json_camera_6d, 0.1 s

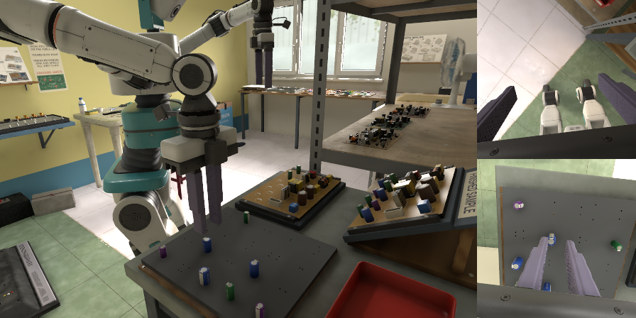R -56 114 531, 4 94 34, 67 -28 69, 27. L 93 -283 1076, 4 94 33, 16 32 -93, 128. Base. Camera 1217, -4 -94 -34
{"right": {"position": [-0.056, 0.114, 0.531], "rotation": [-0.745, -0.204, 0.635, 0.666, -0.280, 0.691], "gripper": 0.027}, "left": {"position": [0.093, -0.283, 1.076], "rotation": [0.986, -0.090, 0.140, 0.162, 0.325, -0.932], "gripper": 0.128}, "base": [0.000, 0.000, 0.000]}

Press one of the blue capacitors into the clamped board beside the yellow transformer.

{"right": {"position": [-0.060, 0.126, 0.527], "rotation": [-0.773, -0.190, 0.605, 0.633, -0.277, 0.723], "gripper": 0.027}, "left": {"position": [0.093, -0.283, 1.077], "rotation": [0.986, -0.090, 0.140, 0.162, 0.325, -0.932], "gripper": 0.128}, "base": [0.000, 0.000, 0.000]}
